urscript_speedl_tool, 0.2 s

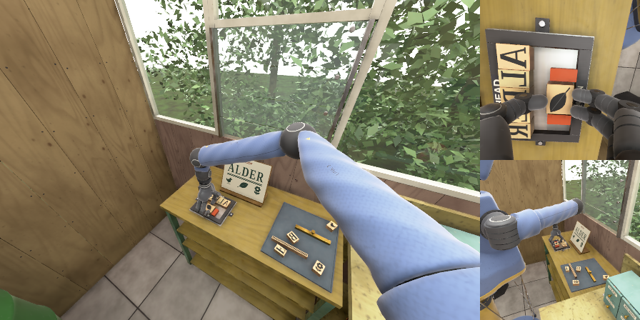R -179 771 594, 0 100 -2, -47 -2 -88, 38, tips 0 -32 159, 15 28 160, -15 28 160. Camera 1651, 0 58 81, 100 0 0

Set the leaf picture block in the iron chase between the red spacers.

speedl(in_tool([-0.001, 0.011, 0.007, 0.00, 0.00, 0.00]), a=5)
rq_move(217)
set_thumb([0.000, 0.000, 0.000])
set_index([0.000, 0.000, 0.000])
set_middle([0.000, 0.000, 0.000])
